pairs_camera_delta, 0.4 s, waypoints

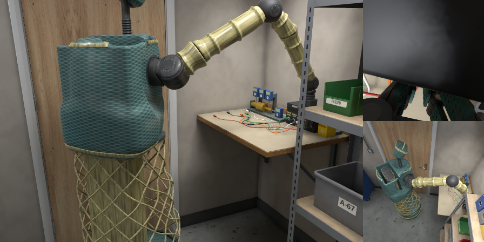R 684 21 1755, 1 96 27, 39 25 -89, 11. Base. Camera 564, -2 -96 -28

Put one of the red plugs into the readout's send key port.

position x=+2 y=+1 z=-1 grip=-11 | base forward=+0 left=+0 turn_left=+0.0
